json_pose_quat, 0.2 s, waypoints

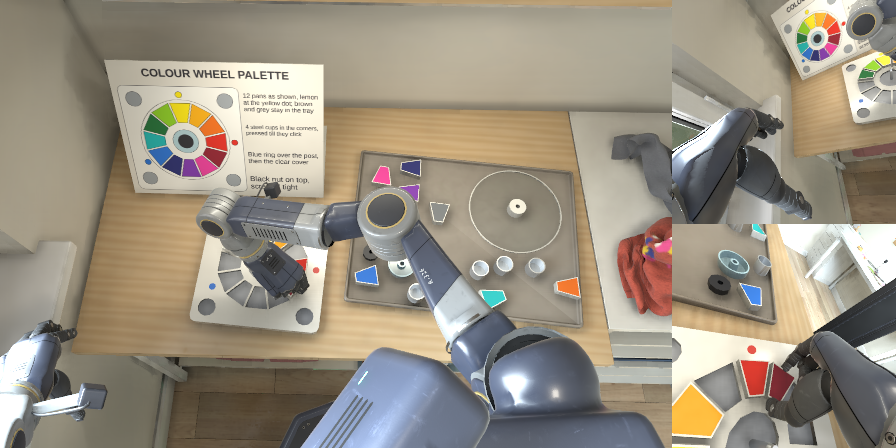R 434 17 793, 0 -1 -100, -82 -57 0, 25, tips 16 19 124, 15 74 125, 6 45 62, -11 43 56, -22 42 51. L 316 354 1052, 0 0 -100, -100 0 0, 96, tips 15 12 123, 21 -106 124, 4 -106 125, -13 -107 122, -28 -104 102. Base. Camera 70 39 1847, 39 -13 -91, -33 -95 0
{"right": {"position": [0.434, 0.017, 0.793], "rotation": [0.003, 0.887, -0.461, 0.000], "gripper": 0.025, "thumb": [0.016, 0.019, 0.124], "index": [0.015, 0.074, 0.125], "middle": [0.006, 0.045, 0.062], "ring": [-0.011, 0.043, 0.056], "little": [-0.022, 0.042, 0.051]}, "left": {"position": [0.316, 0.354, 1.052], "rotation": [0.002, 0.707, -0.707, 0.000], "gripper": 0.096, "thumb": [0.015, 0.012, 0.123], "index": [0.021, -0.106, 0.124], "middle": [0.004, -0.106, 0.125], "ring": [-0.013, -0.107, 0.122], "little": [-0.028, -0.104, 0.102]}, "base": [0.000, 0.000, 0.000]}

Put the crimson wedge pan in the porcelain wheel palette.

{"right": {"rotation": [0.003, 0.887, -0.462, 0.000], "gripper": 0.011, "thumb": [0.015, 0.023, 0.124], "index": [0.015, 0.069, 0.125], "ring": [-0.010, 0.042, 0.056], "little": [-0.021, 0.041, 0.052]}, "left": {"rotation": [0.001, 0.707, -0.707, 0.000]}}
